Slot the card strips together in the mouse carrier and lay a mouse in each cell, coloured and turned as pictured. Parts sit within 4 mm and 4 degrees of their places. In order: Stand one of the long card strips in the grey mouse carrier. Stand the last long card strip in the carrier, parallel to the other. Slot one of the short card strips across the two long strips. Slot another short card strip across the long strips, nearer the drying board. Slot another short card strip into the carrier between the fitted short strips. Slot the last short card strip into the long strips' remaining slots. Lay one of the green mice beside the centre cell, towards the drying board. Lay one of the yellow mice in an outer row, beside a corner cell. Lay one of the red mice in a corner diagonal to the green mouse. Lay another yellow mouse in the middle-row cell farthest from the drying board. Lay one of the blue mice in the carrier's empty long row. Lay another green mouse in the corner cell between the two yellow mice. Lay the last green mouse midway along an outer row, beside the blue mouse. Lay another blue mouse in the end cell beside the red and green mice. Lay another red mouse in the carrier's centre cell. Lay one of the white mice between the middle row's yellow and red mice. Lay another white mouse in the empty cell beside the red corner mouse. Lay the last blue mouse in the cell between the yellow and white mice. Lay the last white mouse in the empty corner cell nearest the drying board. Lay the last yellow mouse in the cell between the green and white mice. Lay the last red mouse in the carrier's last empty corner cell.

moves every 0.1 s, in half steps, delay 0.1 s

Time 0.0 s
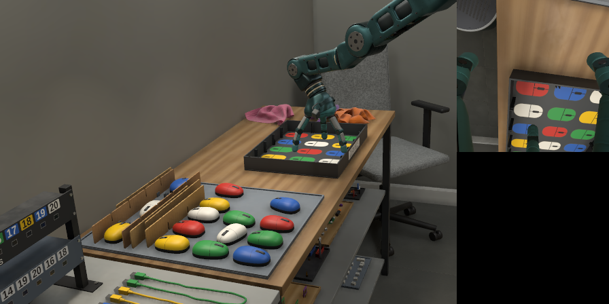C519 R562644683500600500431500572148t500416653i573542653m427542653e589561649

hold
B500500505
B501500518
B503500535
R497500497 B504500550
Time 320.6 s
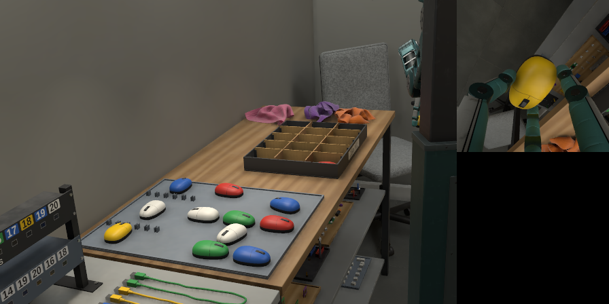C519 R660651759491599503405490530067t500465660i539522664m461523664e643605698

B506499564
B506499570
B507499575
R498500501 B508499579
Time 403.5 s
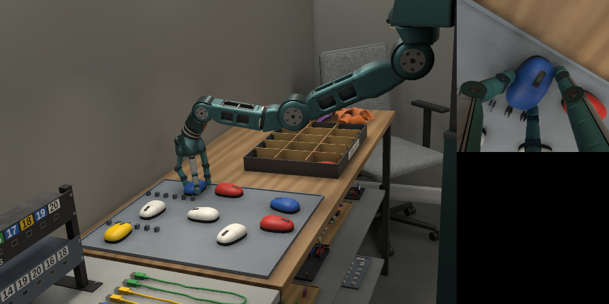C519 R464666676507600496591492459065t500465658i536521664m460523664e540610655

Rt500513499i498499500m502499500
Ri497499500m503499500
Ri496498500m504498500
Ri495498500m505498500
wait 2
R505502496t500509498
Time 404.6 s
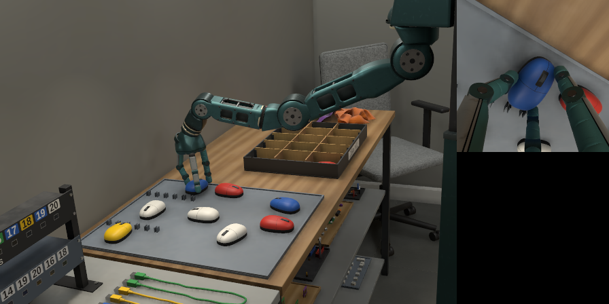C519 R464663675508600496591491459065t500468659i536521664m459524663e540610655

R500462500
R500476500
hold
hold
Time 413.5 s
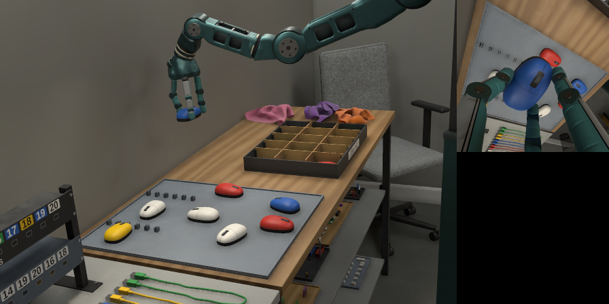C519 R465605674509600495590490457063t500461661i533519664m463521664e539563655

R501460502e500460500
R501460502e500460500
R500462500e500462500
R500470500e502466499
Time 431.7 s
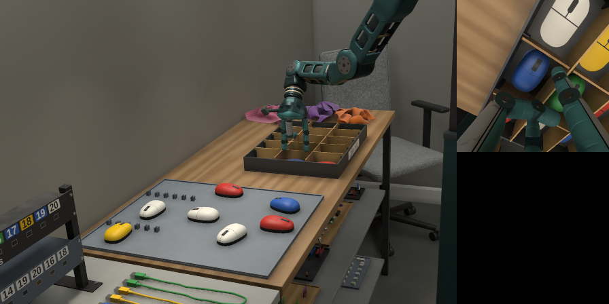C519 R543654712496600493539508592056t500519626i537521664m459524664e587583679

Rt500426505i523513491m477513490
Rt500461494i517510491
Rt500485496
Rt500495498
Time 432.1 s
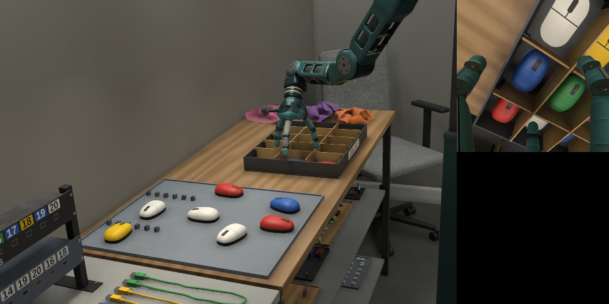C519 R543654712496600493539508592141t500421654i566538656m430540654e587583679

Rm499501500
hold
R500498500t500506500i498499500m503498500
R500492500t500513500i493496500m508495500
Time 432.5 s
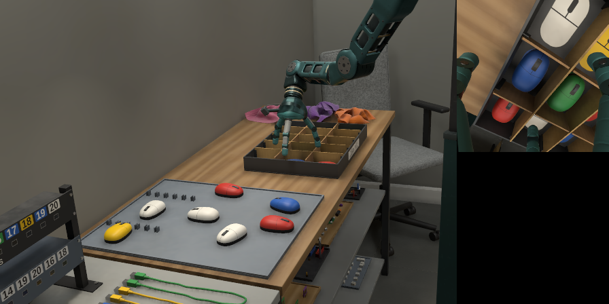C519 R543654712496600493539508592148t500416652i573542653m427542652e587583679

R499486496t500513500i490494500m510494500
R485480486498500501500t500509500i490494500m510494500
R468478473496502501500t500505500i492495500m504498500
R451476459494502502500i497498500m504498500
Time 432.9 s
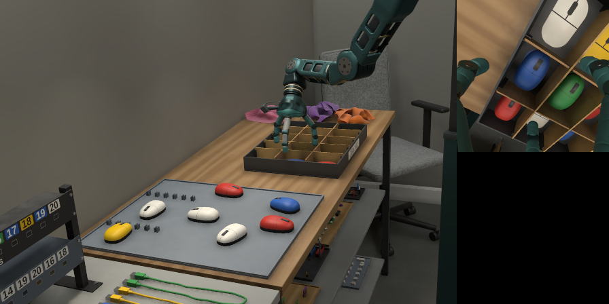C519 R540650710496600492539509592125t500431653i562536653m439535653e586583677

R440476446494502502500t500498500m501499500
R431474436494504502500t500501501i491495501m511493501
R425474430492504502500t500498500i499499500m501499500
R419472425492504502500t500503500i496498500m504498500
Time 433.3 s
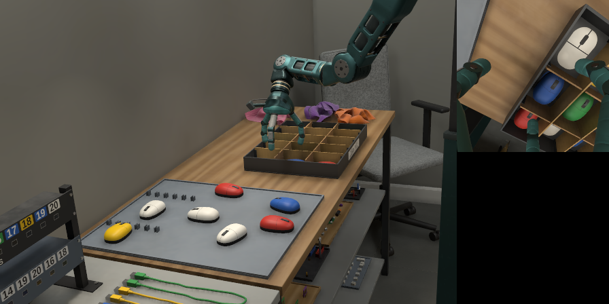C519 R529646700495599489541512591119t500431653i558534653m442534653e583584673

R416470422492506502500t500501499i503502499m497502499
R416472422493508504500
R418472421493508504500
R420474423493508504500
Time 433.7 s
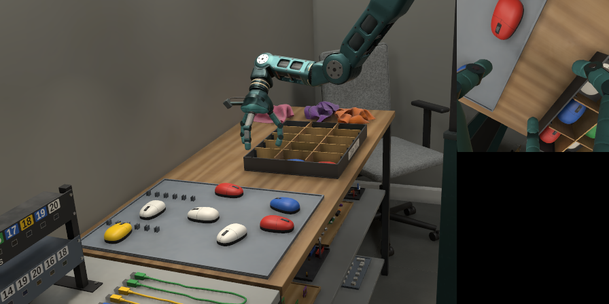C519 R511639683493598484544518588116t500433653i557533653m443533653e575582668

R425476425493508504500
R432476434493508504500
R441480441493508504500
R451484453495506504500
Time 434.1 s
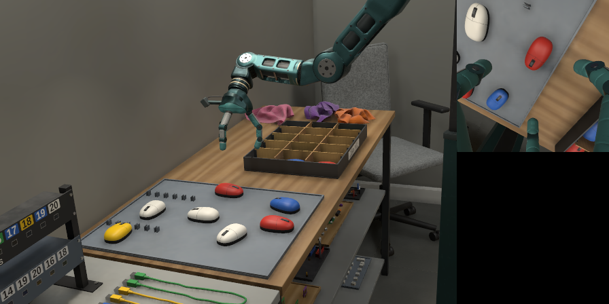C519 R494634667489597480549523584117t500433652i558533652m443533652e567579662

R463488464497504503500
R481492479
hold
hold
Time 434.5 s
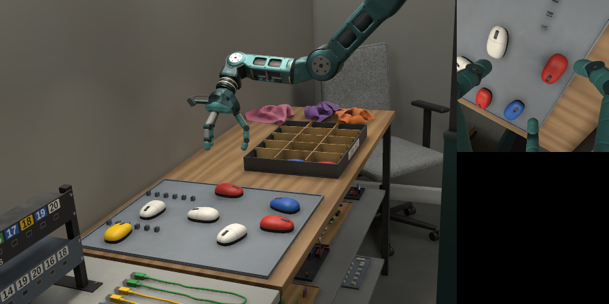C519 R486631658487597477551526582117t500433652i558533652m443533652e563577660

hold
R501500502
hold
R499500503
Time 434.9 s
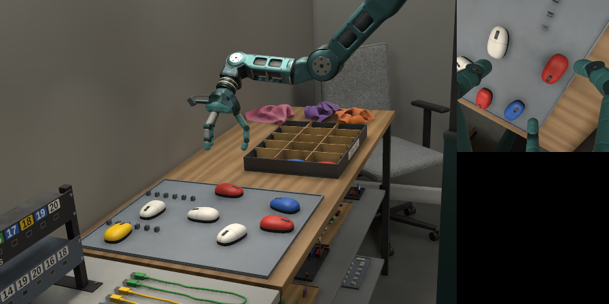C519 R486631658487597477551526582117t500433652i558533652m443533652e563577660

hold
hold
hold
R500504500
R500516500e502518499
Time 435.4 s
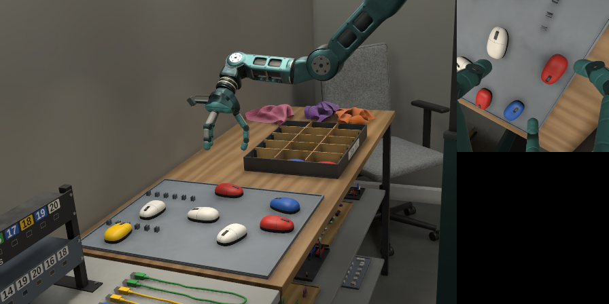C519 R486631659487597477551526582117t500433652i558533652m443533652e563577660

R500530500e502536499
R500544500e502546499
R500552500e502546499
R500556500e502546499
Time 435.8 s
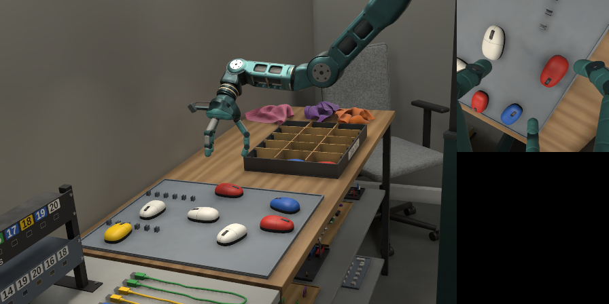C519 R486638659487597477551526582117t500433652i558533652m443533652e563583660

R500550500e502546499
R500544500e502544499
R500542500e502544499
R500542500e502544499
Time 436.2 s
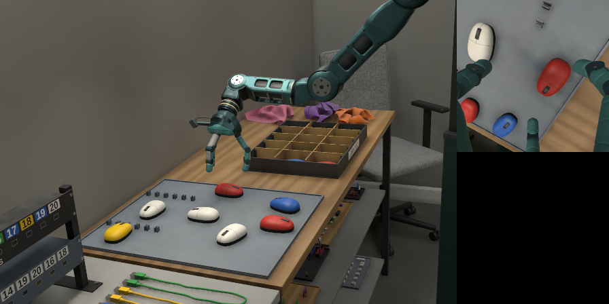C519 R486649659487597477551526582117t500433652i558533652m443533652e563593660

R500534500e502546499
R500520500e502534499
Re502514499
hold
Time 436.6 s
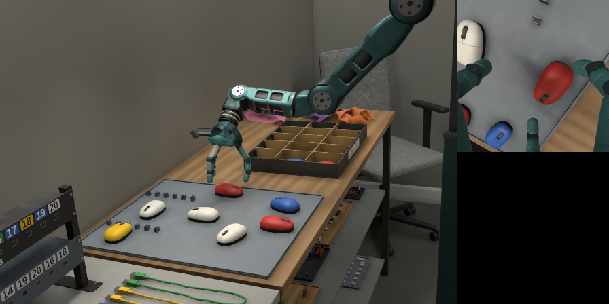C519 R486656659487597477551526582117t500433652i558533652m443533652e563603660

hold
hold
hold
R500514500501498502500
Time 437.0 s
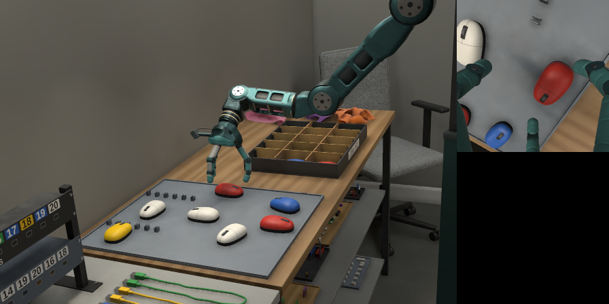C519 R486656659487597477551526582117t500433652i558533652m443533652e563602660

R500528500501494502500
R500532500
R498528501
R500522500
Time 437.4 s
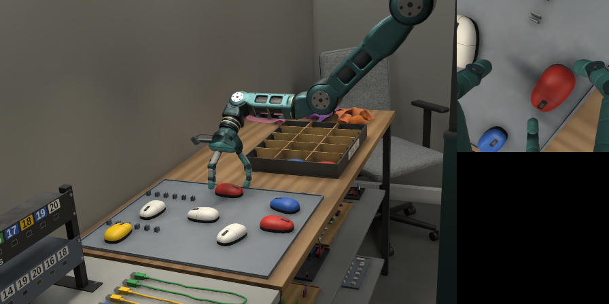C519 R486662659487596477549526583117t500433652i558533652m443533652e562601660

R500514500
R500508500
hold
hold
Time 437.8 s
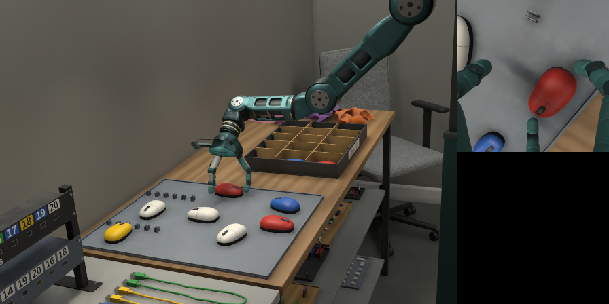C519 R485664659486596477549526583117t500433652i558533652m443533652e561601660

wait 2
Rt500501500
Rt500516505i496497503m504498503
Rt500542508i481489508m518489508
Rt500566501i467481510m533481509
Rt500578484i461478505m533481507
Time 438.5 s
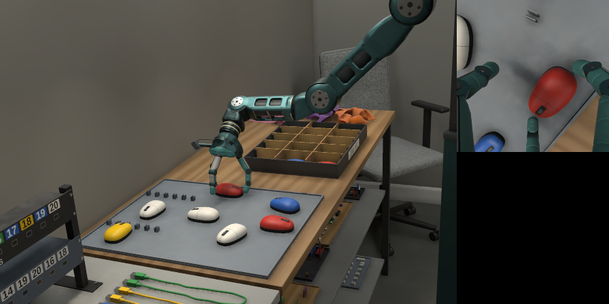C519 R486664659486596477549526583088t500459660i550529658m450529657e561601660

Rt500563475i471483502m532481502
Rt500538479i469482499m531482500
Rt500522486i468481498
Rt500513490i466480497m532482498
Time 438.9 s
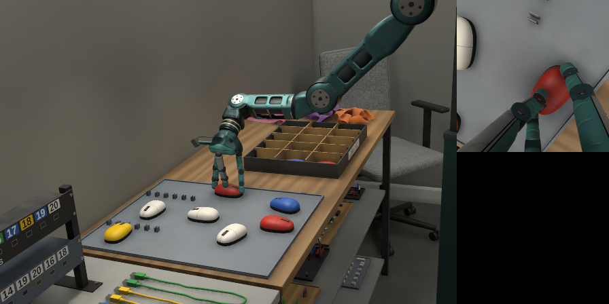C519 R485662659486596478549526583068t500521646i545526663m453527663e561601660

Rt500496503i468482497m539477496
Rt500496504i482490500m524486500
Rt500496503i482490500
Rt500495503i481489500
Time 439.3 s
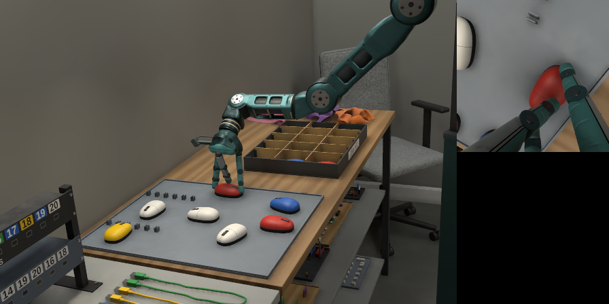C519 R485662659486597478549526583073t500530640i544526664m453527663e561601660

hold
Rt500495503
Rt500495503i488494501m514491501
Rt500495503
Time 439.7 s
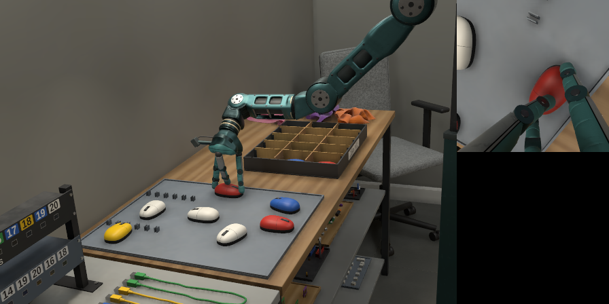C519 R485662659486597478549526583071t500525643i545526664m453527663e561601660

hold
hold
R502506499t500493504
R502498499i491495501m509495501
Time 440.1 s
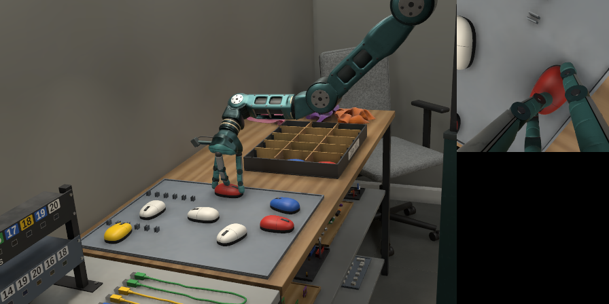C519 R485662659486597478549526583068t500521645i545526664m453527663e561601660

R500482500t500493504
R501470502502500499500t500493503i490494501
R510478511518502490500t500493503i493496500m504498500
R516494524532504481500t500493503m502499500
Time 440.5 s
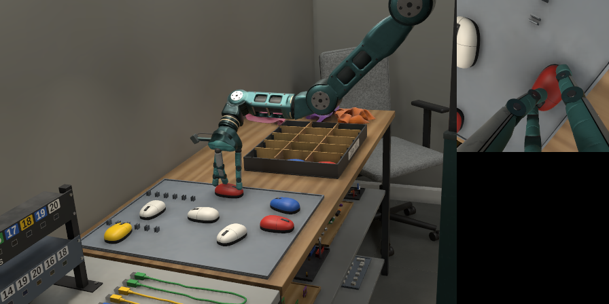C519 R485659659487597478549525583052t500512650i538522664m460523664e562602660

R516502531539506477500t500493503
R516504529539504477500t500493503
R510502518525502486500t500493503m498501500
Rt500493502
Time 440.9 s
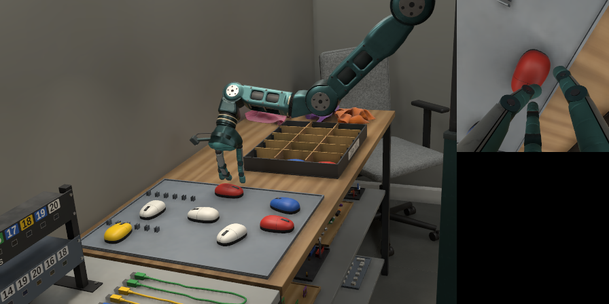C519 R490659665502600504553495584041t500504654i536521664m464521664e560601656

Rt500493502
R500500500500500500500t500492502
Rt500492502
Rt500492502
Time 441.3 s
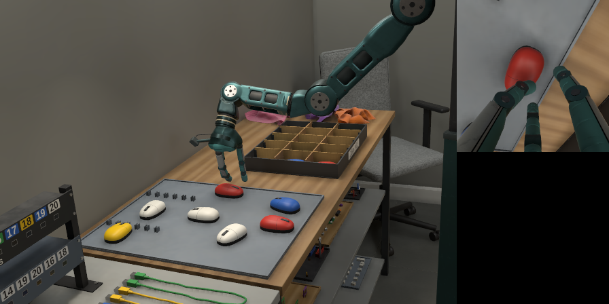C519 R490659666504600508554491584044t500495656i536521664m463522664e560601656

Rt500492502
Rt500492501
Rt500492501
Rt500492501
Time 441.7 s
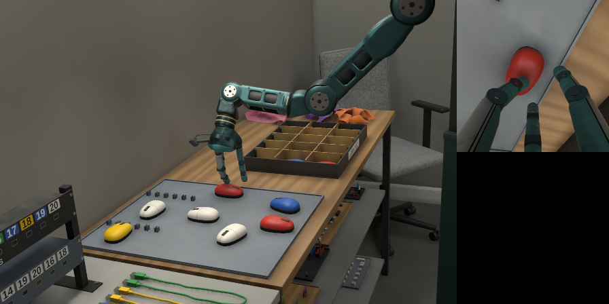C519 R490659666504600508554491584050t500485659i536521664m462522664e559601655

Rt500492500
Rt500492500
Rt500492500
Rt500492499
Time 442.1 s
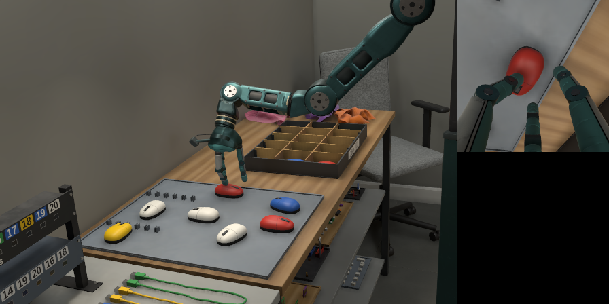C519 R490659666504600508554491584057t500475659i536521664m462522664e559601656

Rt500494499
Rt500495498
Rt500495498
Rt500495498
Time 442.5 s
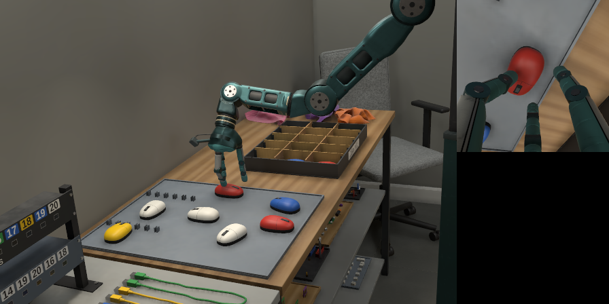C519 R490659666504600508554491584063t500466658i536521664m462522664e559601656

Rt500495498
Rt500495497
Rt500495497
R501500497t500494498
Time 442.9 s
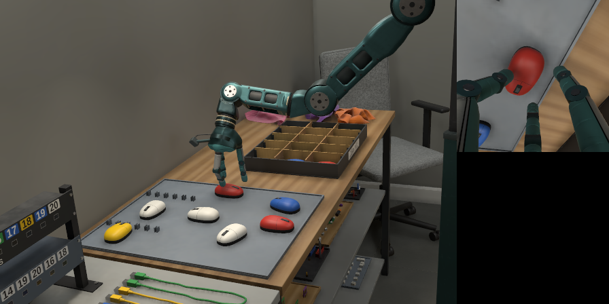C519 R490659666504600508554491584066t500461655i536521664m462522664e559601656

Rt500493499
hold
hold
R494510496499500498500
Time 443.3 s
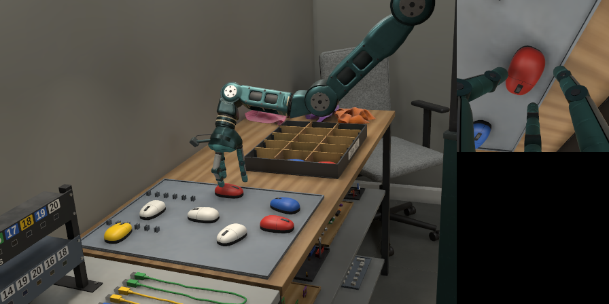C519 R490659666504600508554491584071t500453653i536521664m462522664e560601655

R491520490
R493526492
R499530498
R500526500
